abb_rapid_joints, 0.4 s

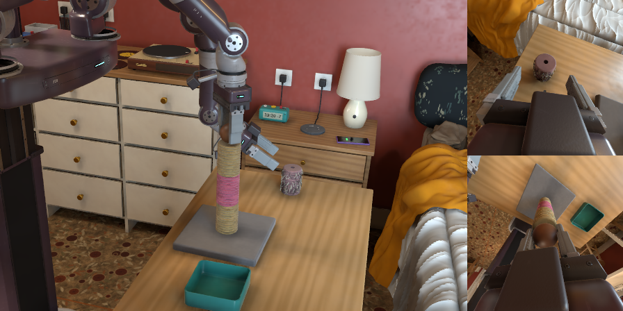R joints -29 55 12 66 0 47 -19, 514 60 284, 1 0 -100, 74 -67 0, 45. L joints 19 67 48 65 0 -55 0, 534 351 110, 78 26 -57, 32 -95 0, 94. Torso joints 920. Base. Camera 962 -1058 776, -33 85 -41, 92 38 4
T_ROB_R: MoveAbsJ [-28.7,54.8,11.9,66.0,0.0,46.6,-19.4], vmax, fine, tool0;
T_ROB_R: g_MoveTo 45.4;
T_ROB_L: MoveAbsJ [18.9,67.0,47.6,64.6,-0.1,-54.7,0.0], vmax, fine, tool0;
T_ROB_L: g_MoveTo 94.0;
Set_torso [920.4];
Set_base [0.0,0.0,0.0];

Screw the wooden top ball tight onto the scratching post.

T_ROB_R: MoveAbsJ [-28.7,54.8,12.2,65.5,0.2,47.1,32.9], vmax, fine, tool0;
T_ROB_R: g_MoveTo 35.5;
T_ROB_L: MoveAbsJ [18.8,67.0,47.6,64.6,0.0,-54.7,-0.1], vmax, fine, tool0;
Set_base [-0.1,0.0,0.0];
